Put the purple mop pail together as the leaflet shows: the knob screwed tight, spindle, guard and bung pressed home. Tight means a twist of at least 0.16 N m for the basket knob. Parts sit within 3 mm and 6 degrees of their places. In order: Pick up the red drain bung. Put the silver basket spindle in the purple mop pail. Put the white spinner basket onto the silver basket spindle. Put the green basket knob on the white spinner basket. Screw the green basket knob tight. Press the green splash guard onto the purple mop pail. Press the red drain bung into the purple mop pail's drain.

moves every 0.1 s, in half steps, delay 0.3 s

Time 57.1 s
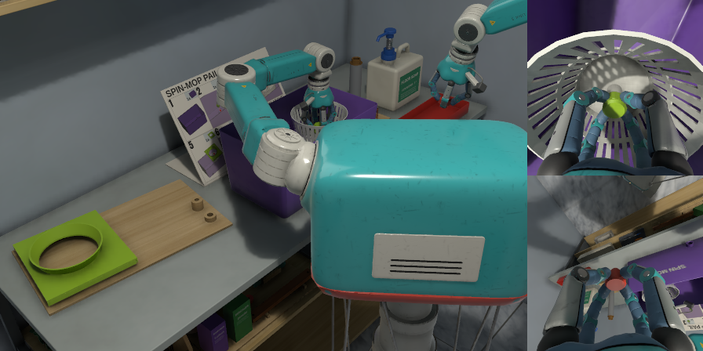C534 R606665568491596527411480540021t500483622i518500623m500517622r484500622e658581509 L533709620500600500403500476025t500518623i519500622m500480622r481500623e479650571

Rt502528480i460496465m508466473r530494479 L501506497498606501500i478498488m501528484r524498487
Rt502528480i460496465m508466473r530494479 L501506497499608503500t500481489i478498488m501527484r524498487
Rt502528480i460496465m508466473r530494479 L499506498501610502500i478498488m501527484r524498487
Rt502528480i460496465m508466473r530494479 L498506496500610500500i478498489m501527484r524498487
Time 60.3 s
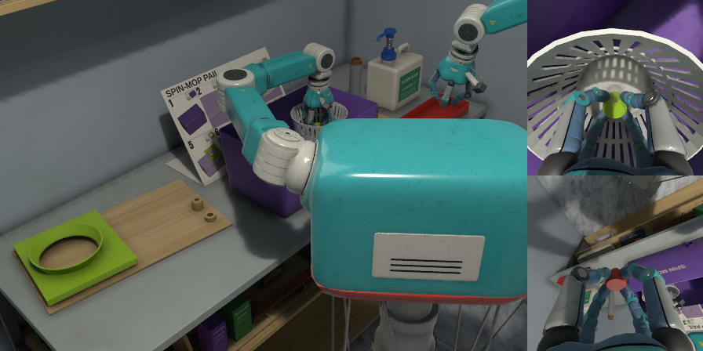C534 R606665568491596527411480540021t500483622i518500623m500517622r484500622e658581509 L533709619500600500440500420025t500518622i520500622m500480622r482500623e478653571

Rt502528480i460496465m508466473r530494479 L502498499t500502500i502500500m500499500r499500500
Rt502528480i460496465m508466473r530494479 L502496499t500502500i503500500m500498500r498500500
Rt502528480i460496465m508466473r530494479 L501496497500468500500t500503499i503500499m500497499r497500499
Rt502528480i460495465m508466473r530494479 L501496497500422500500t500507500i507500500m500493500r492500499
Rt502528480i460495465m508466473r530494479 L499496498500396500500t500507500i506500500r491500499
Rt502528480i460495465m508466473r530494479 L500496500500390500500r494500500
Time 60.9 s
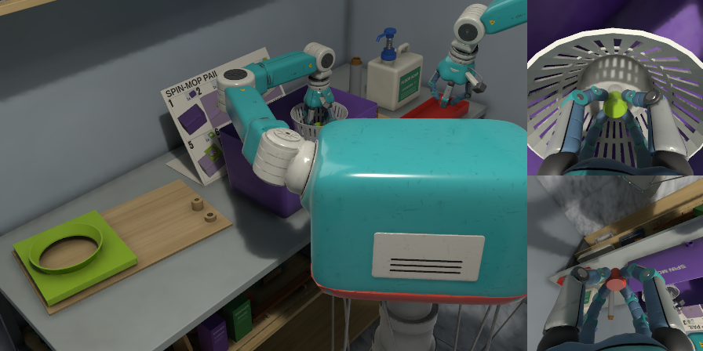C534 R606665568491596526411480540021t500483622i518500623m500517622r484500622e658581509 L533709619500600500443500418031t500522623i522500623m500478623r479500623e479653571

Rt502528480i460495465m508466473r530494479 L500496500500388500500r498500500
Rt502528480i460495465m508466473r530494479 L501498497500388500500
Rt502528480i460495466m508466474r530494480 L499498498500388500500
Rt502528480i460495466m508466474r530494480 L499496498502388499500r500500501
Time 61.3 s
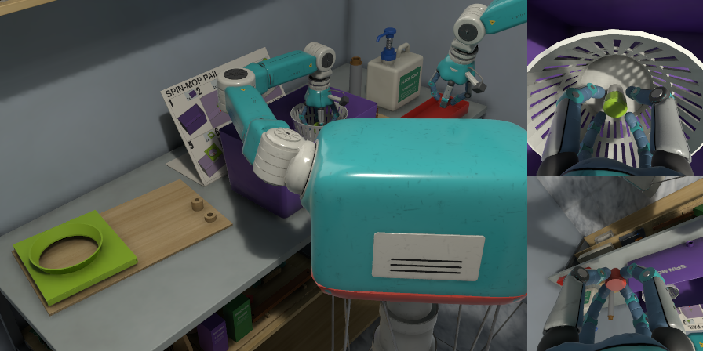C534 R606665568491596527411480540021t500483622i518500623m500517622r484500622e658581509 L533709620500600500504500400043t500528623i528500623m500472623r471500622e479653571

Rt502528480i460495466m508466474r530494480 L499496498502388499500
Rt502528480i460495465m508466474r530494479 L499498498500388500500
Rt502528480i460495465m508466474r530494479 L499498498499388498500e500490500
Rt502528480i460495466m508466474r530494479 L501496497499388498500
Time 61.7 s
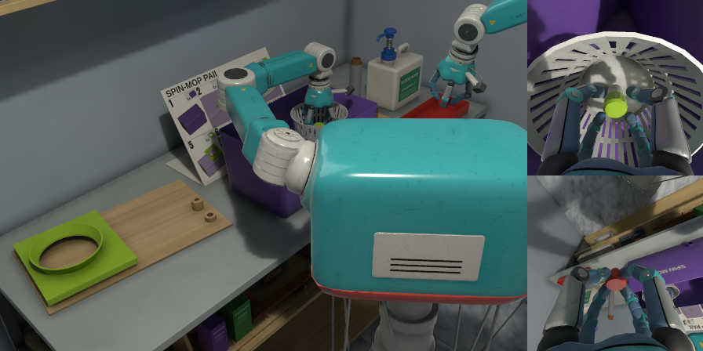C534 R606665568491596526411480540021t500483622i518500623m500517622r483500622e658581509 L533709619500600500583500444045t500529623i529500623m500471623r471500623e479653571

Rt502528480i460495466m508466474r530494479 L499496498500388500500
Rt502528480i460495466m508466474r530494480 L499498498500388500500
Rt502528480i460495466m508466474r530494480 L500498500500388500500
Rt502528480i460495466m508466474r530494480 L500496500500388500500
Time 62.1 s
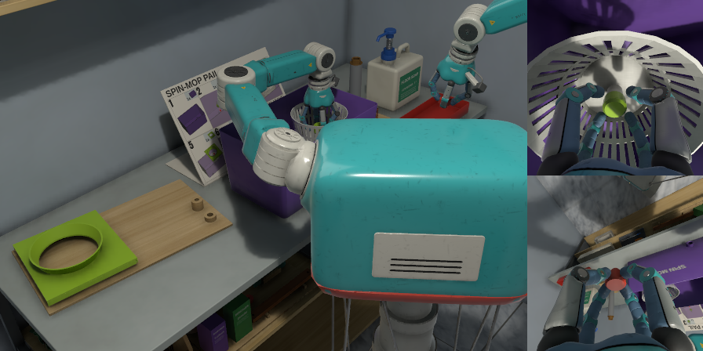C534 R606665568491596526411480540021t500483622i518500623m500517622r484500622e658581509 L533709619500600500597500525045t500529623i529500623m500471623r471500623e479651571

Rt502528480i460495466m508466474r530494480 L501496497500388500500
Rt502528480i460495466m508466474r530494480 L501498497500388500500
Rt502528480i460495466m509466474r530494480 L499498498500390500500
Rt502528480i460495466m509466474r530494480 L499498498500390500500
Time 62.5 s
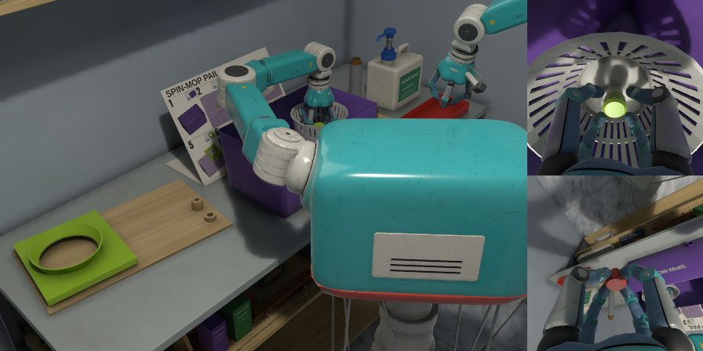C534 R606665568491596526411480540021t500483622i518500623m500517622r483500622e658581509 L533709620500600500546500589045t500529623i529500623m500471623r471500624e479651571

Rt502528480i460495466m509466474r530494480 L499496498500388500500
Rt502528480i460495466m509466474r530494480 L499496498500386500500
Rt502528480i460495466m509466474r530494480 L499496498500388500500
Rt502528480i460495466m509466474r530494480 L499498498500388500500i499500501m500502500r503500500
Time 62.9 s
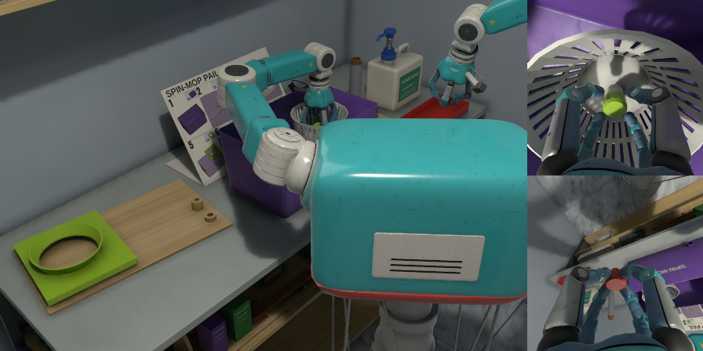C534 R606665568491596526411480540021t500483622i518500623m500517622r483500622e658581509 L533709619500600500476500597045t500529623i529500623m500471623r471500624e479651571

Rt502528480i460495466m509466474r530494480 L502498499500388500500t500491501i491500501m500510500r511500500
Rt502528480i460495466m509466474r530494480 L502496499500390500500t500496499i494500498m500507498r507500497
Rt502528480i460495466m509466474r530494480 L501496497500422500500t500499500i498500500m500501500r502500500
Rt502528480i460495466m509466474r530494480 L499498498500466500500t500495500i495500500m500504500r504500500
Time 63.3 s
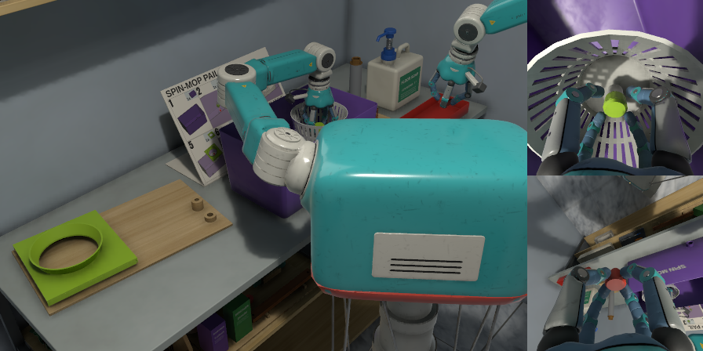C534 R606665568491596526411480540021t500483622i518500623m500517622r483500622e658581509 L533709619500600500407500538044t500529623i528500623m500472623r472500624e479650571

Rt502528480i460495466m509466474r530494480 L499502498500504500500t500497501i497500501m500503501r498500501
Rt502528480i460495466m509466474r530494480 L499506498500528500500t500496500i495500500m500504500
Rt502528480i460495466m509466474r530494480 L499506498500556500500t500495498i491500497m500508497r510500497
Rt502528480i460495466m509466474r530494480 L499502498502586499500t500483492i476500487m500522488r526500487
